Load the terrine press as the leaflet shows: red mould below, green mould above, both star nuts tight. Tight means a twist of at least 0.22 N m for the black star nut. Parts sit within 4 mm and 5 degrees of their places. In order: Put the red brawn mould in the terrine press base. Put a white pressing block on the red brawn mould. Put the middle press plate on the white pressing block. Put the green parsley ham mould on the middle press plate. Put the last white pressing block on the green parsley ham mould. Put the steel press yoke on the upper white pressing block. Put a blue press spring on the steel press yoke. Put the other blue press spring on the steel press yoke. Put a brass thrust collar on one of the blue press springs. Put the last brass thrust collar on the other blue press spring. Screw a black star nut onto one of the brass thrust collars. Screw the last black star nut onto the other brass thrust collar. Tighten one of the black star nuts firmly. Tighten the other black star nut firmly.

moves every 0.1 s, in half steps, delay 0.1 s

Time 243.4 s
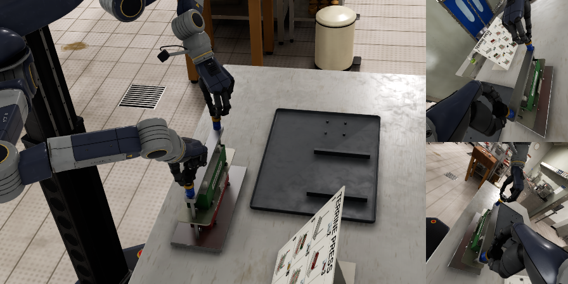C540 R465727494500600500549500587027t515524624i525565625m507568626r490540558l479540553e384666440 L483727557500600501448500586028t516475624i524432625m507433625r490459557l478459552e480648653

R496498495499554498500m499483493r499501499l500501499 L497500502500552500500t501472491r500499499e490502510
R496500495497554500500 L497500502501552502500
R496500495498554501500 L497500502501552502500e506520498
R494500495498554501500r500502499l500501499e507446510 L497500502500554500500
R494500495498554501500e505486504 L497500502500556500500
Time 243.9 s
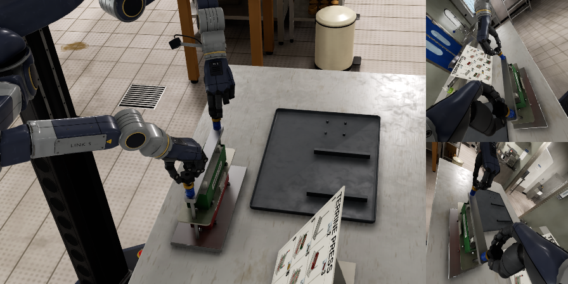C540 R465727494500600501586499550027t515525624i525565625m506568626r490541556l478541551e380652441 L483727557501600500497500600028t516475624i524432625m507433625r490458556l478458551e478650656

R494500495498556501500e511510501 L497500502501558502500
R494500495496562501500e523522500 L496500501501562502500
R494500495496566501500e534530502 L496500501501566502500
R494500495498574501500e550532507 L495500504503574500500
R494500495498588501500e577528514 L495500504503588500500
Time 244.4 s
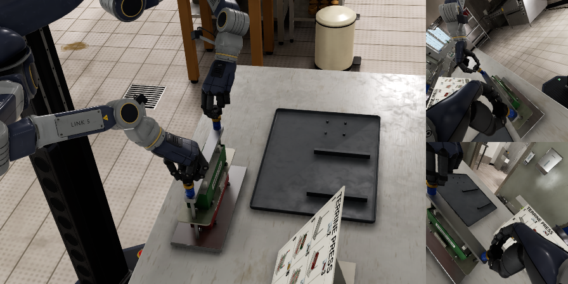C540 R465727494500600501599500490027t515526624i525566625m506569626r490543556l478542551e387656441 L483727557500600499557501582027t516475624i524432626m507433625r490458556l478458551e485665650

R494500495497598502500e602528528 L497500502503596500500
R492498496497600502500e609528540 L497500502503600500500t500473491r500499499
R492498496497602502500e605534548 L495500504503602500500
R490500497495602504500 L498500504503600500500
R490500497495582504500e576482550 L497498502503582500500e519504443
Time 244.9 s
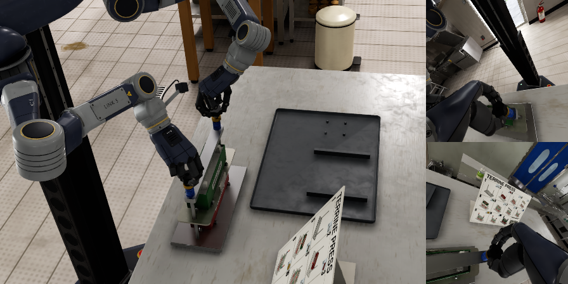C540 R466727494501600502560501420027t517525624i525566625m506568626r490543556l478542551e408663449 L483727557500600499599500514028t515475624i524432625m507432626r490457556l478458551e495667631

R490498500497540502500e542458531 L497498502503542498500e512492456
R490498500t499526491 L497498502503512498500
hold
R490498500498500504500
hold
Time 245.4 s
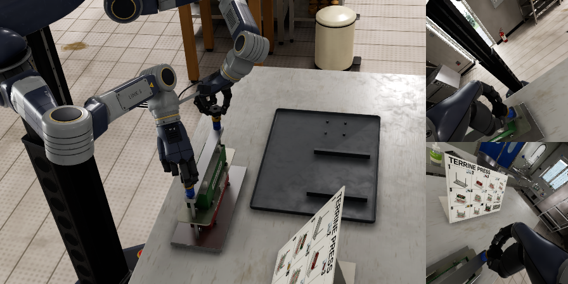C540 R466727493502600500526500404027t518525624i525566625m506568625r490543556l478542551e418660455 L482727557500600499597500477028t514475624i524432625m507432626r490457556l478458551e497666622

hold
Rt498515496i498492498m499490496e501494502 Lt502485496i499509498m499509497
Rt500501500i500499500m500499500e502486503 Lt500499500i500501500m500501500
R492498499498500501500t500499500i500501500m500501500e501480502 Lt500501500i500499500m500499500
R493498498498494501500t500498500i500502500m500502500e497478500 L495500504503494500500t500502500i500498500m500498500
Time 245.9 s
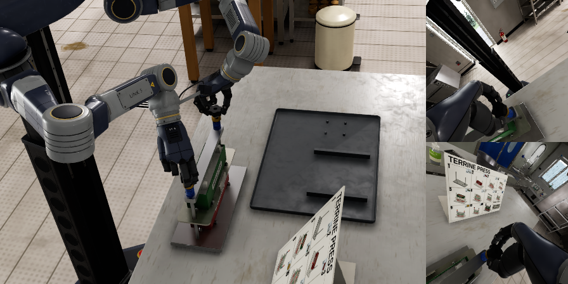C540 R466727493501600500526500403029t518524624i525567625m506568626r490543556l478542551e418658456 L483727557500600499597500477029t514476624i524431626m506431626r490457556l478458551e497666622

R495498496498458501500t499497500i500503500m500503500e472472483 L495500504503458500500t500503500i500497500m500497500
R496498498498420501500t499494500i499507500m500507500r500499502l500499501 L496498501500420500500t500506500i500493500m500493500r500501502l500501501
R496498501498402501500t498494500i499507500r500498504l500499503 L496498501500404500500t501506500r500501504l500502503e470508589
R496498501498398501500t498497500r500499503l501497504 L494498502500402500500t501504500i500497500l501503504
R496498498499398498500r500499506l501498505 L496498501500402500500t501501500m500499499r500501506l501501505e457492586
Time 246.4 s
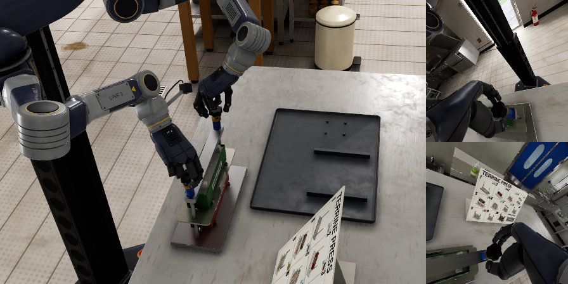C540 R465727493500600501569501428043t517518624i525575626m506575626r490542558l478541552e407652449 L482728557500600500596500527043t514482624i524424626m506424626r490458558l478459552e493667635

R498498497499402498500i499500500l500499502 L497498500498404501500r500500504
R498498497499416498500t499501500l500500502e424488483 L497498500498418501500r500500503l500500503e459480562
R499500498500430500500r500500502l501499502e446500489 L497498500498432501500r500500502
R500500497500438500500r500500502e460514490 L498500501500440500500l500500502
R502498499500440500500l500500502e466526488 L498500501499442498500r500500502
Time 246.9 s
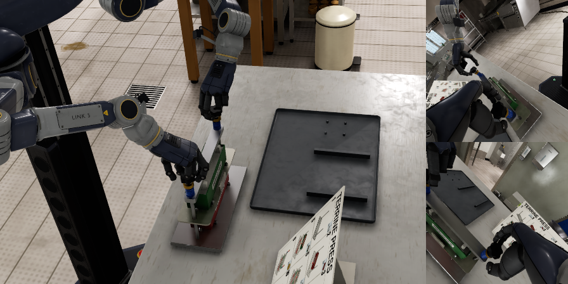C540 R465727493499600500600501503044t515517624i524576626m506576626r490541564l478539557e384648442 L482727557500600500546500589045t515483624i524424626m506423625r490459564l478461558e482662653

R499498498500442500500r500500501 L497498500499442498500r500501501
R499500498499442498500 L497498500500444500500r500501501
R497500500500444497500e488570491 L497498502500444500500e492448493
R498498501502444499500e492602493 L496500501500446500500e497484500
R497498502500444500500l501500501e508592501 L496500498498446501500
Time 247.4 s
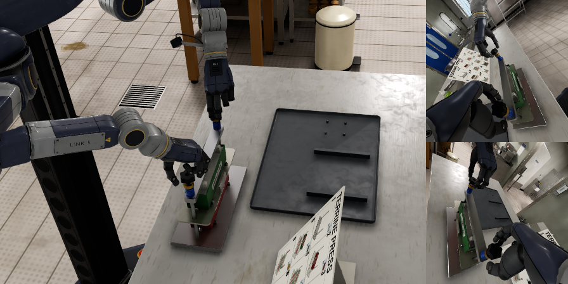C540 R465727493500600500584500554044t515517624i524576626m506576626r490541566l478539559e378658440 L482728557500600500492500600045t515483624i524424626m506423625r490460566l478461559e477648656

R497500502500444500500 L497498500500446500500
R498500501500438500500 L498498501500438500500
R498500501498426501500 L501500502500426500500
R498500501497414500500e573510517 L503498500499414498500
R500500500500406500500 L502498499500406497500
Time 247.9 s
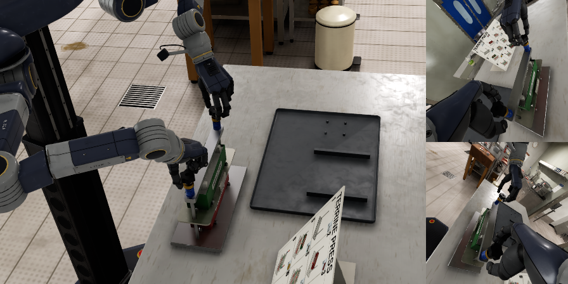C540 R465727493500600500539500592044t515517624i524576626m506577626r490541566l479539560e386675442 L482728557499600500439499579045t515483624i524424626m506423625r490460566l478461559e481660655

R500500500500402500500e594494531 L499500498502402499500e571568375
R498500501500402500500e596478537 L497500500501400502500e559546357
R497500500497400500500e593470542 L496500501503412500500e546504369
R496498501497400500500 L494498502503450498500
R496498501498400501500e580470552 L495498504
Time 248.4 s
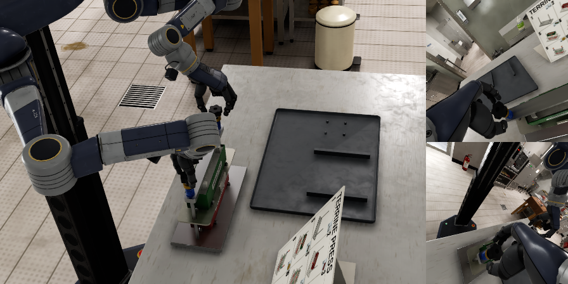C540 R465727493500600500449500586044t515517624i524576626m506577626r490541566l479539560e409672450 L482728557499600499400499503045t515483624i524424626m506423625r490460566l478461559e496673625

R497498502498400501500e571440554 Le502492493
R498496504497414500500e556444547
R498498501499452498500
R499502498500486500500
hold
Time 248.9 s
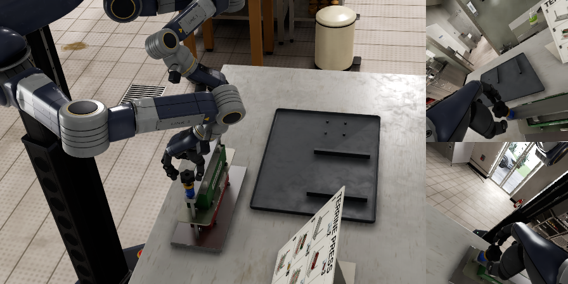C540 R465727494500600500403500525044t515517624i524576626m506577626r490541566l479539560e424662461 L482727558500600499400500496045t515483624i524424626m506423625r490460566l478461559e497672621

R496500498
hold
hold
Le502488499
Le504470495
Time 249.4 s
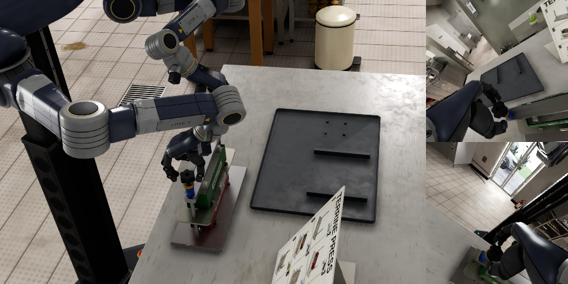C540 R465727493500600500403500525044t515517624i524576626m506577626r490541566l479539560e425662461 L482727557500600500400500496045t515483624i524424626m506423625r490460566l478461559e497672621

Le505456494
Le503460490
Re500510500
Re499526498 Le502498499
Rt500504500i500496500m500496500e500532500 Lt500497500i499505499m500503500
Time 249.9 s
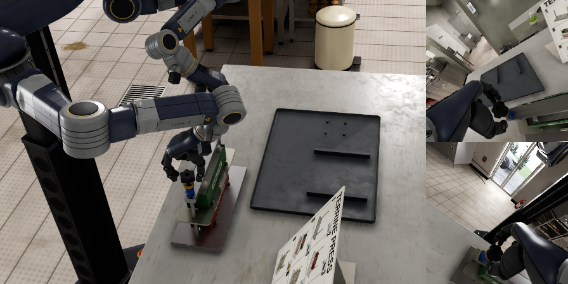C540 R465727493500600500403500525044t515517624i524576626m506577626r490541566l479539560e424663461 L482727557500600500400500496045t515483624i524424626m506423625r490460566l478461559e498664619

Rt500505500i500495500m500494500e500526500 L500498500t500495500i499506499m500505500e502490499
R496500501t500505500i500495500m500494500 Li500505500e500482497
Rt500505500i500495500m500494500e501512502 L500500500t500496500i500504500m500504500
R496498501t500499500i500495500m500494500 Lt500496500i500504500m500504500
Rt500499500i500494500m500494500 Lt500499500i500505500m500504500
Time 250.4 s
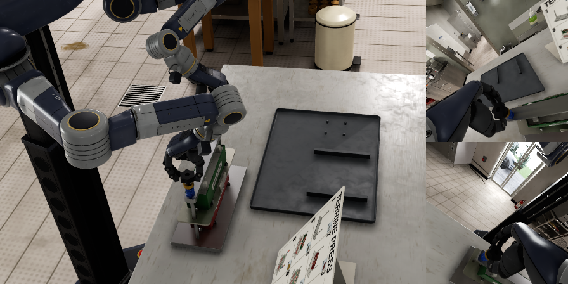C540 R465727493500600500403500525033t515521625i524570626m506569626r490541566l479539560e424668461 L483727557500600500400500496034t515478624i524430625m506428625r490460566l478461559e498662619

Ri500494500m500499500 Lt500501500i500499500m500504500
Rt500502500i500499500m500498499 Lm500505500
R498500501499504498500t501514497i499496498m500493497r500500499l500500499 Lt501495499i500503499m500501499
R498500501499538498500t502523495i499491497m500489496r500500497l500500497 Lt501485497i499509499m500505498r500500498l501500498
R497500500500576500500t502523494i499489497m499488495l501500497e461518469 Lt501484497m500505498r500500497
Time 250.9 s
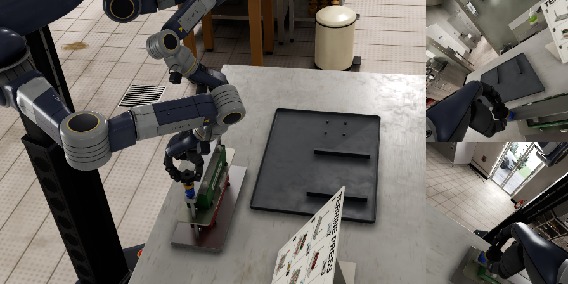C540 R465727493500600499404500526030t515521625i524566626m506566626r490541566l479539560e423669461 L483727557500600500400500496032t515479624i524431625m506433625r490460566l478461559e498662619

R497500500502596499500t502523494i498489497m499488495r500500497 Lt501483496i499508498m499507498r500500497l501500497
R497500500502600499500t503524493i498489497m499487495r500500497l501501497e435518454 L496498501500504500500t502480495i499509497m499508497r500500497
R497498500500600500500t503527492i498487496m500485494 L497500500500538500500t502479495i498510497m500509497r500500497l500500498
R497498500500600500500t504529490i498485495m500484493r500500497l500500498e417514458 L498500501500576500500i498512497m500510497r500500497l500500498
R496500498500600497500l500500498 L497498502500594500500t502478494r500500497l500500498
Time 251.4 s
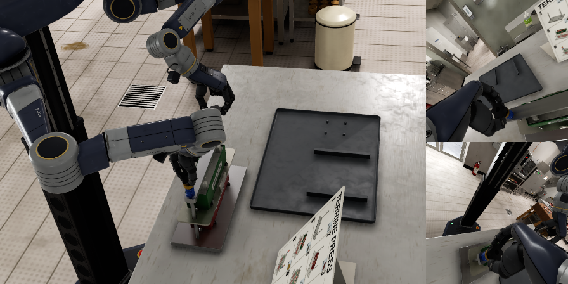C540 R465727494500600500456500590027t514523624i524565625m506566626r490541561l479540555e408674450 L483728557500600500400500508028t515476624i524433625m506433625r490460561l479460556e497660623

R496500498499598498500r500501497l500500498e406504466 L497500502500598500500t502474492i499514496m500511496r500499497l500499498
R496498498500588500500l500501498 L497500502500588500500t501472491i498516495m500512495l500499498
R495498496502576499500 L497500502500576500500t501471490m500513495r499499498l500499498e446472571
R495498496499570498500m499483493r499501498l500501499 L497500502500570500500r499499498l500499498e457492553
R493498498499562498500 L497500502498562501500i497517495e470492530
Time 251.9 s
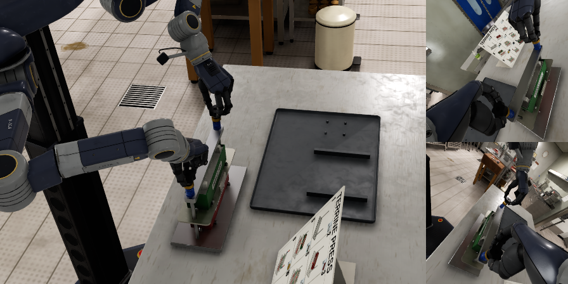C540 R465727494500600501540500592027t514524624i525565625m507567626r490541557l479540552e386675442 L483728557500600501440499580027t516475624i524433625m506433625r490459557l479459552e482648650

R493498498499554498500 L497500502498554501500e484494515
R495498496500552500500t505527491r500501499l500501499 L497500502500550500500r500498499e493498508
R493498498498552501500 L497500502500550500500
R493498498497552500500 L497500502500552500500
R493500498497554500500e499470498 L498500501501554502500e511552504
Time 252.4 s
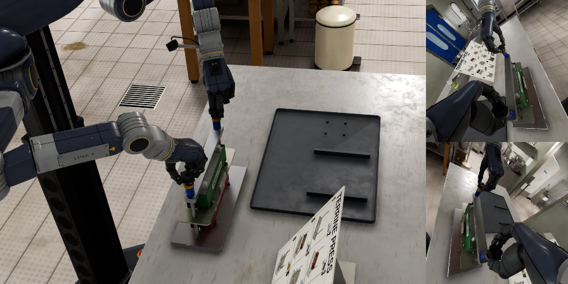C540 R466727494500600501581500558027t515524624i525566625m506567626r490543556l478542551e377667440 L483728557501600500489500599027t516475624i524432626m506433625r490457556l478459551e477647656

R492500499498556501500 L497500502501556502500
R492500499498560501500 L497500502500560500500
R492500499498566501500 L497500502500568500500e528552471
R492500499498572501500 L497500502503574500500t500473491m499514494
R492500499498584501500t502527491i497483494 L497500502503584500500e544530439
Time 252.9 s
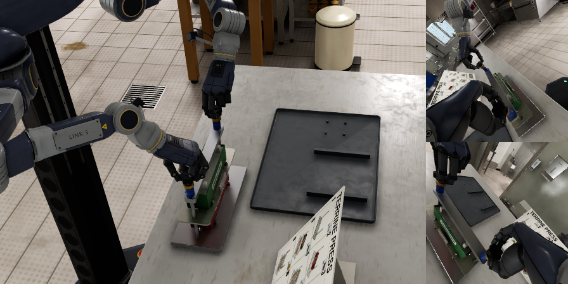C540 R466727493501600501600499506027t516525624i525566626m506567626r490543555l478542550e380664440 L483728557500600499543501590027t516474624i524432626m507433625r490457556l478459551e481662654

R493500500498594501500 L497500502503594500500
R493498500498600501500e610528535 L497500502503598500500e549512410
R493498500498602501500 L498500501502600499500
R493500500498600504500e607504551 L498500501502600499500e539496402
R491500502498596504500e600462555 L497500502503598500500
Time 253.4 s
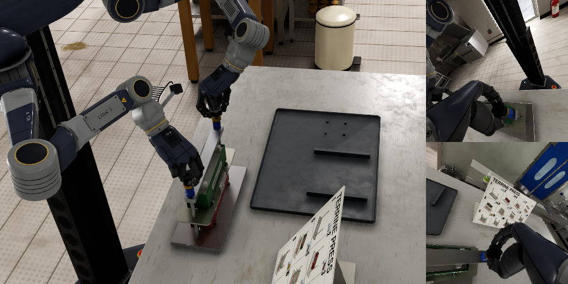C540 R466727493501600501568500427027t517524624i525566625m506567626r490543555l478542550e403673447 L483728557500600499597500525027t514474624i524432626m506433625r490457556l478459551e493667634

R491498502497566502500e566460540 L498498501503568500500
R494498502498526501500e525480516
hold
Rt500527491
hold
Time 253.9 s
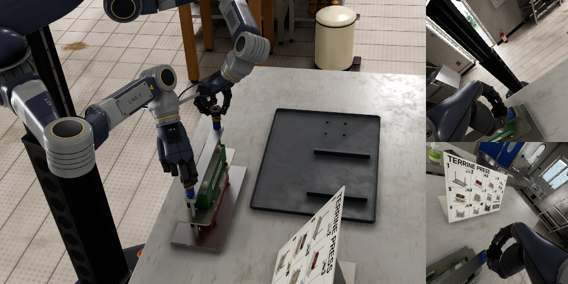C540 R466728493501600500526500403027t517524624i525566625m506566626r490543555l478542550e417667455 L482728557500600499597500477027t514475624i524433626m506433625r490457556l478459551e497665621

Le500514497
Le499534498
Rt499526492m499485494 Lt502474491m500514495e497542500
Rt499513497i498492498m500492497 Lt501487497i499508498m500507498
Rt501500500i500501500m501500500e504484502 Lt500501500i499500500m500501500
